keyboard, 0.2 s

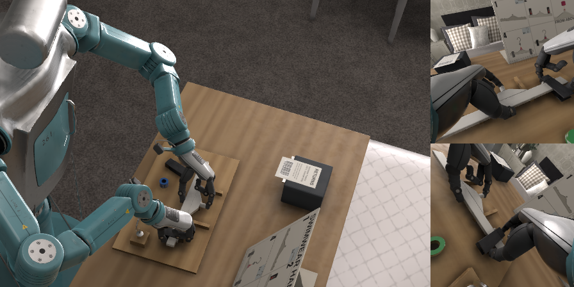R -3 1552 1053, 0 100 1, 100 0 5, 30, tips 15 16 125, 15 78 126, 7 44 74. L 44 1551 1175, -11 85 -51, -95 5 29, 36, tips 15 -13 125, 15 -82 125, 6 -45 63. Base. Camera 1584, 5 74 67, 100 -6 0

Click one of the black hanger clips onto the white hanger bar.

R> x6 thumb 0 2 0 index 0 -5 0 L> x15
